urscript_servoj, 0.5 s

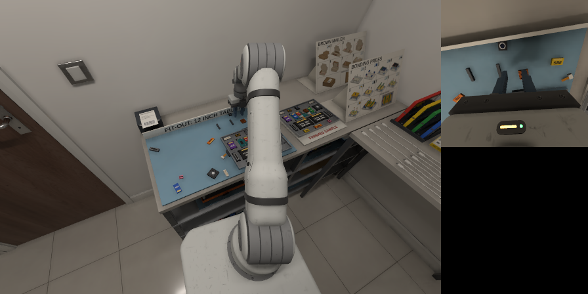R joints 16 48 80 0 52 -20, 670 -181 57, 0 0 -100, 7 -100 0, 30. Torso joints 492. Base. Head -17 52. Camera -4 128 697, 59 -18 -78, -29 -96 0
servoj([0.2875, 0.8406, 1.3995, -0.0052, 0.9027, -0.3562])
rq_move(186)
set_torso([0.492])
set_base([0.000, 0.000, 0.0000])
set_head([-0.2987, 0.8991])

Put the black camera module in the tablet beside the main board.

servoj([0.2332, 0.9571, 1.2123, 0.0024, 0.9689, -0.2843])
